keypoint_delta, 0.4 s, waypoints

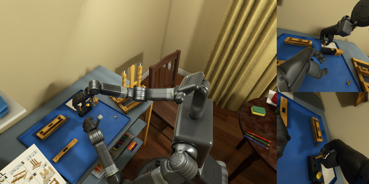R -314 1035 838, -7 98 20, -97 -2 -25, 5, tips 15 37 124, 24 58 125, 5 56 125, -10 41 57, -22 41 51. L -199 1030 730, 26 64 72, 94 0 -34, 24, tips 15 -27 124, 24 -66 125, 6 -66 125, -10 -40 66, -21 -39 60. Base. Camera 1137, 5 72 70, 100 -7 0

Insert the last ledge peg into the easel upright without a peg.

R545406489483505459492501463t501512495i498492497m500495498r499501499l500501499 L500500500504500498496500501t500499500i500500500m500500500r500500500l500500500 B500500500
